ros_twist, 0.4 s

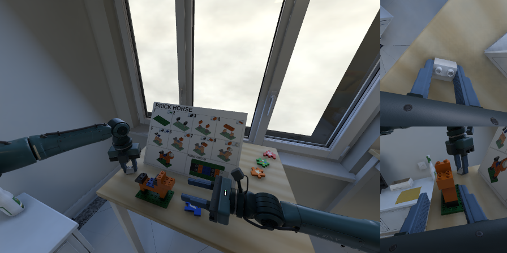R 368 19 99, 28 96 -8, 96 -28 -1, 46. L 515 287 15, 0 1 -100, 24 -97 -1, 31. Base. Camera 120 4 450, 88 4 -48, 4 -100 0

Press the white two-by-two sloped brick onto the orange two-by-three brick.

right_twist: {linear: {x: 0.000, y: 0.000, z: 0.000}, angular: {x: 0.00, y: 0.00, z: 0.00}}
right_gripper: {position: 0.046}
left_twist: {linear: {x: -0.008, y: -0.016, z: 0.112}, angular: {x: 0.00, y: 0.00, z: 0.26}}
left_gripper: {position: 0.000}
cmd_vel: {linear: {x: 0.000, y: 0.000}, angular: {z: 0.000}}
